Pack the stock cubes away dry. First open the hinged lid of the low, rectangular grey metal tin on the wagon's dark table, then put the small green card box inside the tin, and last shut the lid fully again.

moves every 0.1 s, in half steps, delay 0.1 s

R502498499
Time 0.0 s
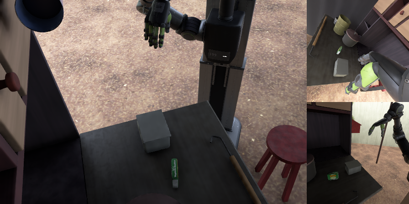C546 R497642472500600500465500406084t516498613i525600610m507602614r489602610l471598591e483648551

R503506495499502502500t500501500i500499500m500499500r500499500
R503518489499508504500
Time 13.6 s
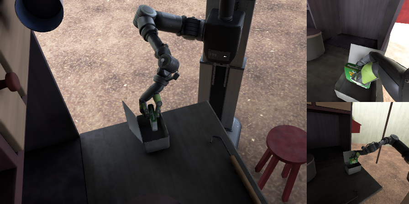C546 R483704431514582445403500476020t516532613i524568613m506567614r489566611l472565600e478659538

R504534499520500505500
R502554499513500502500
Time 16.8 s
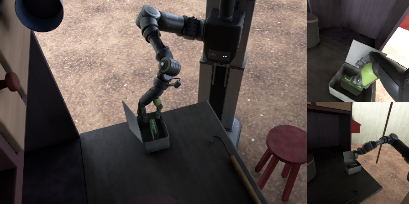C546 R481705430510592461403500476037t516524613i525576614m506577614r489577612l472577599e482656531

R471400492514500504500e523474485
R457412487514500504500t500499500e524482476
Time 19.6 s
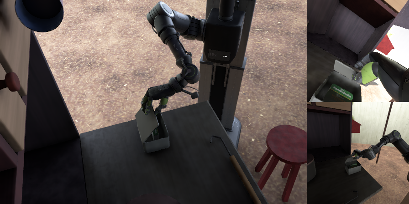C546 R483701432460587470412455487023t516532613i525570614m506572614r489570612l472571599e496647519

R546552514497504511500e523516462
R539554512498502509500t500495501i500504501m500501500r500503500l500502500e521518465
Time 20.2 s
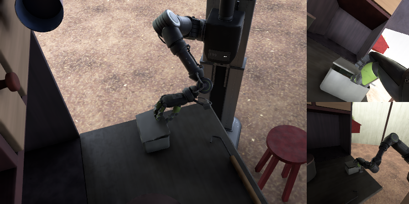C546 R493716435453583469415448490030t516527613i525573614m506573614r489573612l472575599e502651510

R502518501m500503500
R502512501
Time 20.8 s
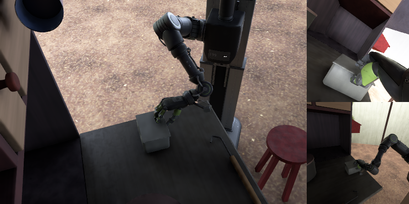C546 R493720435453583470415448490036t516524613i525576614m507576614r489576612l472575599e502653508

R512488505t500496500i500504500m500504500r500504500l500506499
R520474505501500498500t500495500i500505500m500505500r500505500
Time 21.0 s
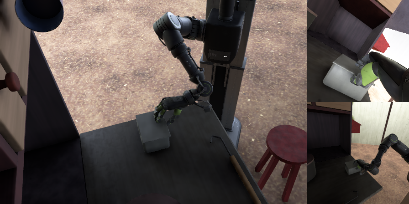C546 R494719436453583470415448490037t516523613i525577614m507577614r489577612l473575599e502653508

R524456506502500493500t500497500m500503500r500503500l499506499
R521434507503498489500t500493500i500507500m500507500r500507500l499507498e486474533
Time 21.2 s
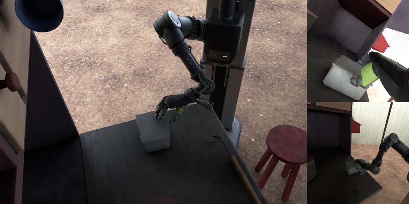C546 R496717436454584470415449489044t516520613i525580614m507580614r489580612l472579598e503652509

R514418506504496484500t500497500i500502500m500502500r500503500l500503499e477472544
R507414504505496480500t500493500i500506499m500507500r500507500l500506498
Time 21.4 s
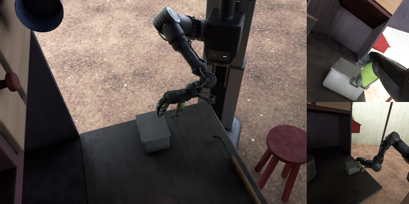C546 R498709437458586471412453488050t516518613i525584614m507583614r489584612l472582597e502649511

R504418501505496480500t500498500i500501500m500501500r500501500l500503499
R502436499504496484500t500493500i500507499m500506500r500506500l500506498
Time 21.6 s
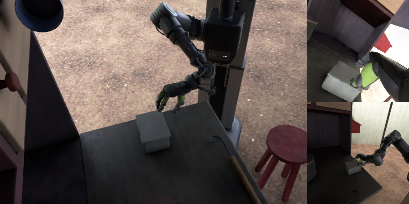C546 R498701437465589472409460486054t516515613i525584613m507586614r489586612l472583597e499646516

R502458499503498489500t500493500i500508499m500506500r500506500l499506498
R502478499t500494500
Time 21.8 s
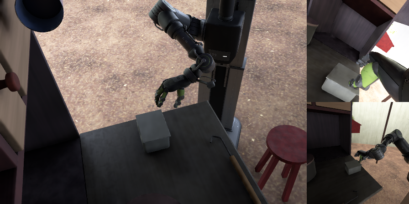C546 R498695437470591472408465484059t516512613i525587613m507588615r489589612l472585596e498644520

Rl499505498
R502498501
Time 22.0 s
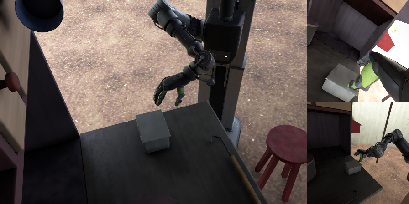C546 R498693437472592473407467484066t516509613i525590612m507591615r489592612l472589595e498644521

hold
hold
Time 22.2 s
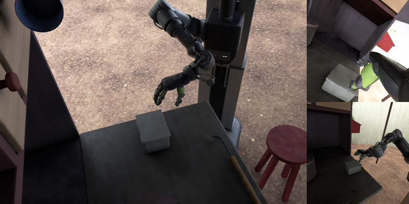C546 R498693437472592473407467484067t516508613i525590612m507592614r489593612l471590595e498644521

hold
hold
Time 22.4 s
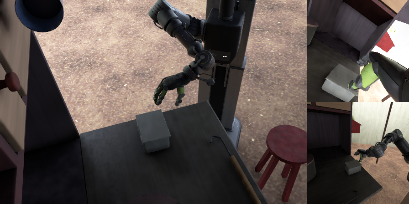C546 R498693437471592473407466484067t516508613i525590612m507592614r489593612l471590595e498644521

hold
hold
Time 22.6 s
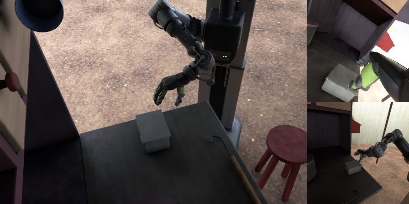C546 R498693437471592473407466484067t516508613i525590612m507592614r489593612l471590595e498644521

hold
hold
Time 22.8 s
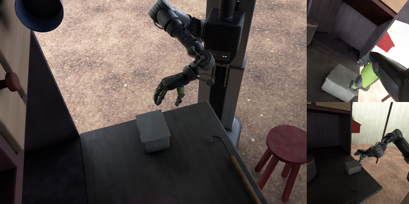C546 R498693437471592473407466484067t516508613i525590612m507592614r489593612l471590595e498644521

hold
hold
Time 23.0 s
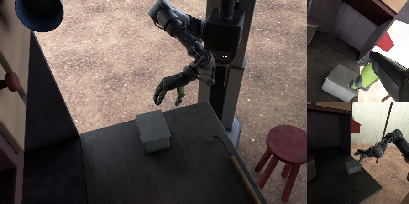C546 R498693437471592473407466484067t516508613i525590612m507592614r489593612l471590595e498644521

hold
hold
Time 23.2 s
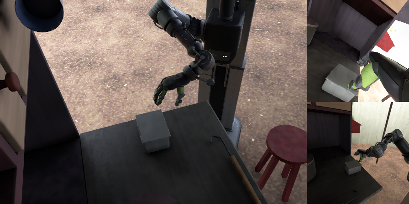C546 R498693437471592473407466484067t516508613i525590612m507592614r489593612l471590595e498644521

hold
hold
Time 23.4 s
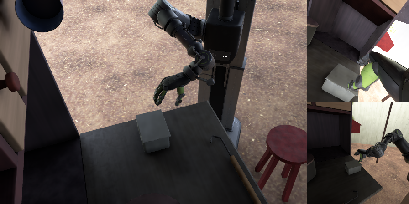C546 R498693437471592473407466484067t516508613i525590612m507592614r489593612l471590595e498644521

done
